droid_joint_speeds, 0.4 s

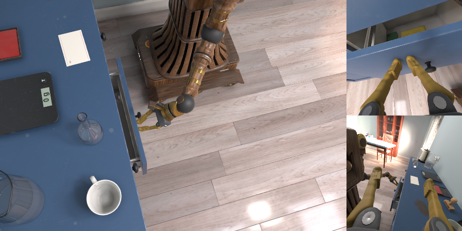R joints 144 14 2 100 -111 88 -135, 448 -89 1027, -14 99 -7, 99 14 -1, 100. L joints -1 -6 -126 90 49 57 -72, 384 466 496, 81 0 -59, 0 -100 -1, 14. Torso joints 235. Camera 465 864 1703, -17 -31 -93, -96 27 8

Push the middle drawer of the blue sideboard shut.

[0.00, 0.00, 0.00, 0.00, 0.00, 0.00, 0.00, 0.00, 0.27, 0.01, 0.05, -0.22, -0.17, -0.03, -0.06, 0.86, 0.001]
